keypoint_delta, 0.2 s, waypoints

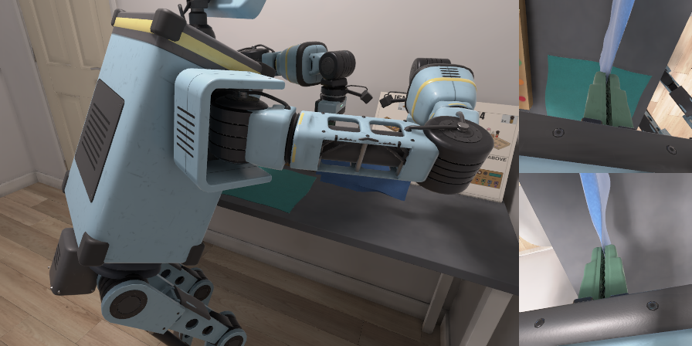R 388 329 744, 0 100 0, 47 0 88, 2. L 201 326 849, 0 100 0, -47 0 -88, 2. Base. Camera 1314, 0 45 89, 100 -1 0

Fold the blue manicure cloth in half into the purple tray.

R455498514501500506500500496 L466498534502499505500499496 B500500500
